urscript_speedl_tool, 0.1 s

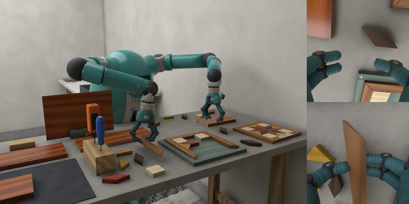R -51 397 1023, -14 98 -10, 84 17 52, 22, tips 0 -21 128, 12 19 131, -12 19 131. L 307 372 1265, 0 100 -1, 54 -1 -84, 52, tips 0 35 132, 12 -34 133, -12 -34 133. Base. Camera 432, 0 21 98, 100 1 0

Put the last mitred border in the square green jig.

speedl(in_tool([-0.145, -0.015, -0.040, -0.03, -0.20, -0.90]), a=5) # right
rq_move(240) # right
set_thumb([0.000, 0.000, 0.000]) # right
set_index([0.000, 0.000, 0.000]) # right
set_middle([0.000, 0.000, 0.000]) # right
speedl(in_tool([0.218, -0.105, -0.014, 0.05, -0.01, -0.12]), a=5) # left
rq_move(150) # left
set_thumb([0.000, 0.000, 0.000]) # left
set_index([0.000, 0.000, 0.000]) # left
set_middle([0.000, 0.000, 0.000]) # left
set_base([0.000, 0.000, 0.00])
